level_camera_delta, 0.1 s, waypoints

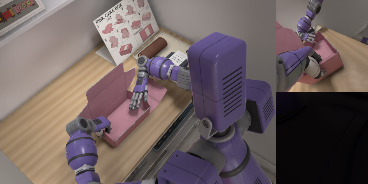R 12 1157 781, 17 81 -56, -45 -44 -78, 29, tips 55 104 74, 27 144 97, 4 154 102, -17 143 100. L -182 1125 591, 1 100 1, -67 1 -75, 5, tips 15 -33 125, 22 -53 124, 6 -53 123, -10 -43 55. Base. Camera 1178, -2 80 60, 100 2 0

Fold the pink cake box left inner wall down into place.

R500511500503500507501t500499500m500500500r499502497 L500506499499499499496t503485495i500502499m500503498r500501502 B500500500
